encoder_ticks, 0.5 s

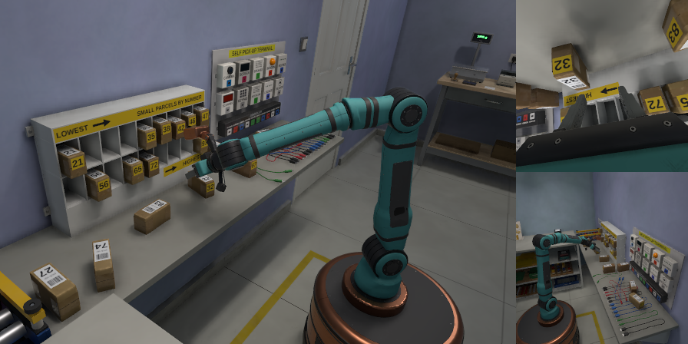R joints -20 5 108 -58 47 86, 793 126 121, 67 -41 -62, 52 85 1, 58. Base. Camera 386 1201 728, 15 -88 -46, -97 -21 9
1815,2102,3272,1389,2578,3029,58,0,0,2048

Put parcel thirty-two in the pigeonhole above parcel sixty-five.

1854,2061,3336,1414,2554,3011,57,0,0,2048
